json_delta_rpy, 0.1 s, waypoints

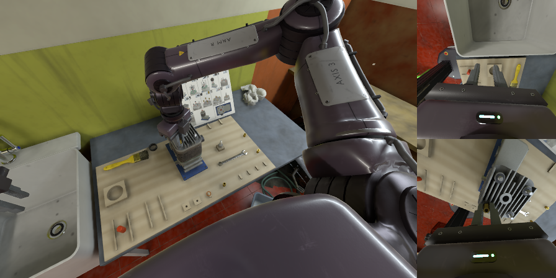R 478 -104 1038, 0 0 -100, 52 -86 0, 14. L 477 363 1052, 0 0 -100, 99 -12 0, 30. Base. Head -28 52. Camera 122 -33 1497, 54 -29 -79, -47 -88 0

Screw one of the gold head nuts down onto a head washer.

{"right": {"position": {"x": 1.3, "y": -0.9, "z": -0.5}, "rotation": {"roll": 0.0, "pitch": 0.1, "yaw": 0.0}, "grip": 0.22}, "left": {"position": {"x": -0.2, "y": -0.9, "z": 0.5}, "rotation": {"roll": 0.4, "pitch": -0.2, "yaw": 0.5}}, "base": {"forward": -0.1, "left": 0.0, "turn_left": 0.0}, "head": {"pan": 0.5, "tilt": 0.0}}
